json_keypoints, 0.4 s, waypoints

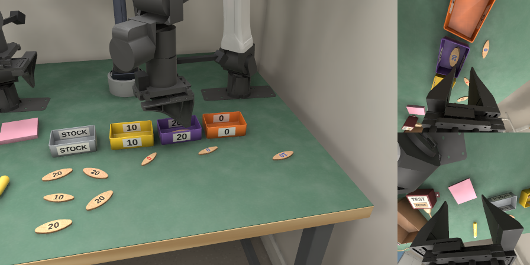R 164 -226 108, -1 1 -100, 0 100 1, 75. L 274 130 60, 2 0 -100, 97 25 2, 32. Camera 882 70 432, -82 12 -55, 14 99 1
{"right": {"points": [164.8, -227.5, 228.2, 163.7, -273.6, 107.7, 163.5, -178.6, 108.8]}, "left": {"points": [271.2, 130.3, 180.0, 298.5, 136.7, 60.5, 248.6, 123.6, 59.5]}}

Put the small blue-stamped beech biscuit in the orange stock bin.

{"right": {"points": [165.0, -227.3, 228.4, 163.9, -273.4, 107.8, 163.7, -178.4, 108.9]}, "left": {"points": [304.9, 166.9, 172.5, 331.9, 178.5, 52.8, 279.0, 158.3, 52.3]}}
